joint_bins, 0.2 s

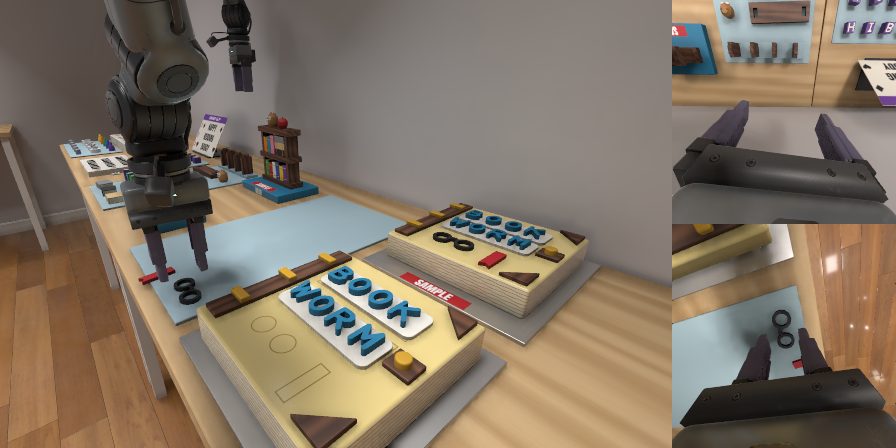R joints 43 80 -119 128 -20 -44 15, 108 -340 51, 0 0 -100, -100 -7 0, 41. L joints -48 129 19 110 -49 12 138, 429 405 267, 0 0 -100, 0 100 0, 94. Torso joints 771. Base. Camera 89 -811 287, 45 80 -39, 87 -50 -1

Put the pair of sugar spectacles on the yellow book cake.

122 118 127 115 137 131 127 110 128 128 128 128 128 128 128 255 128 128 128 128
